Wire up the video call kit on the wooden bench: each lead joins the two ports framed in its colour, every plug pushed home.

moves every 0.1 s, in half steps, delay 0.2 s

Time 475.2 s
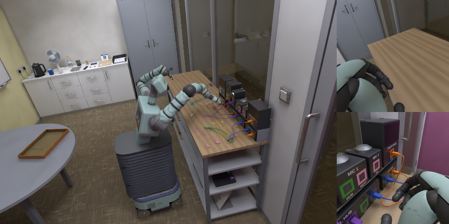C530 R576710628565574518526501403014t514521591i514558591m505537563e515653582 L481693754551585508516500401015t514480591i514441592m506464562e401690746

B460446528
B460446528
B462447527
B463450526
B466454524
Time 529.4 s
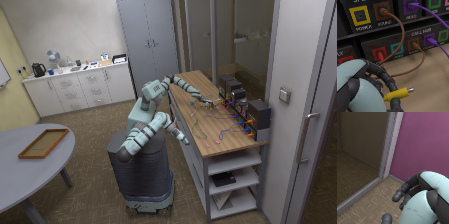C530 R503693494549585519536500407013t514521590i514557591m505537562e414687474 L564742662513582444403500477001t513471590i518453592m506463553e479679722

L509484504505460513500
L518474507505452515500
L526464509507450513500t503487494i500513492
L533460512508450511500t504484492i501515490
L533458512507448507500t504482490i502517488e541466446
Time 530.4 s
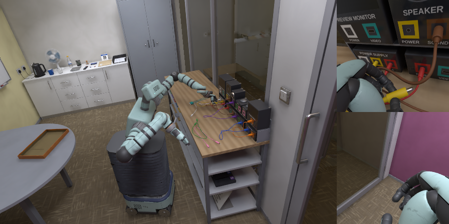C530 R503693494549585518536500407013t514521590i514557591m505537562e414687474 L576729667534589469448490415000t512471590i516454591m506463553e492669706

L524468508506446489500
L522472508508446488500
L518476507508448488500
L515482503506450491500
L523496506505460493500
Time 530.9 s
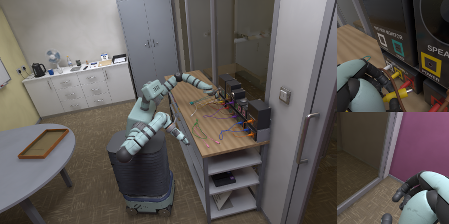C530 R503693494549585518536500407013t514521590i514557591m505537562e414687474 L584721671551586496497498400000t511471590i516454591m506463553e500665689

L530508507503476495500
L525508505502488498500
L517504505
L507502505
hold
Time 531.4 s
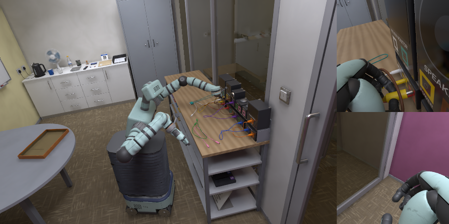C530 R503693494549585519536500407013t514521590i514557591m505537562e414687474 L591721672553583516528500404000t510470590i516454591m506463553e508670674

hold
hold
hold
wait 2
L497496505
hold
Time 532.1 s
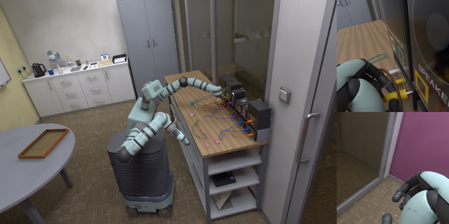C530 R503693494549585519536500407013t514521590i514557591m505537562e413687474 L592721672554583516528500404000t510470590i516454591m506463553e508671673

hold
hold
L503498504501494496500
L509500504502490491500
L509500504502490491500
L509500504500492492500
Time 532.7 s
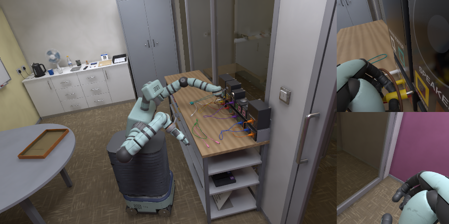C530 R503693494549585519536500407013t514521590i514557591m505537562e413687474 L592721673554582517530500404000t510470590i516454591m506463553e509672672

L507498505
L505498505
L505498503502500500500
L505498503
L503498504500500500500
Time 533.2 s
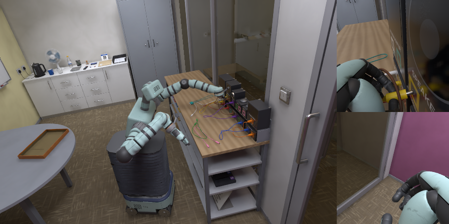C530 R503693494549585519536500407013t514521590i514557591m505537562e413687474 L595722674558579521535499406000t510470590i516454591m506463553e510675670

hold
hold
L500494500
L500492498500502500500
L502492498500508500500
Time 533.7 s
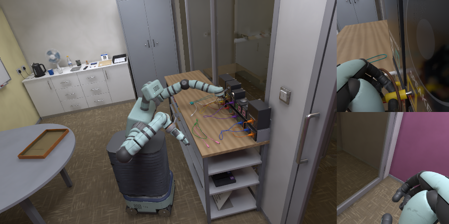C530 R503693494549585519536500407013t514521590i514557591m505537562e414687474 L596722674558579521535500406000t510470589i516454591m506463553e511676669

L504492499500512500500
L506492499500516500500
L510494498500518500500
L514496497500514500500
L518496499
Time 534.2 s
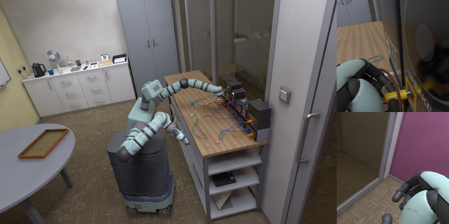C530 R503693494549585519536500407013t514521590i514557591m505537562e414687474 L596721674559579518529500404000t510470589i516454591m506463553e509674671

L520498498
L520498498
hold
hold
L510500498
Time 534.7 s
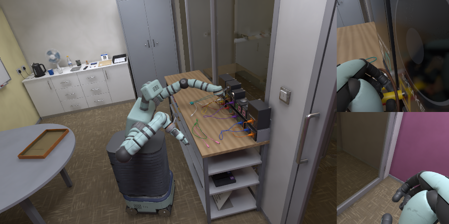C530 R502693494549585519536500407013t514521590i514557591m505537562e414687474 L598720674560579513523499403000t507469588i515453592m506463552e510675671

hold
hold
L509500496
L511500494
L515500493
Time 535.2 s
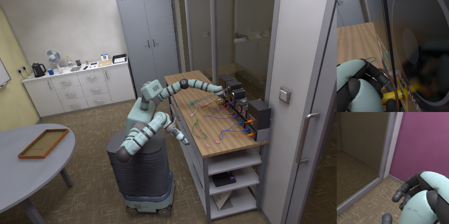C530 R503693494549585519536500407013t514521590i514557591m505537562e414687474 L599720673560579514523499403000t507469588i515453592m506462552e510675671

L515500495
hold
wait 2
L510500498t509482489i505521484m500500501
L506500499t508492497i503511493m500500503
L500498500t507505502i500496498m500501507
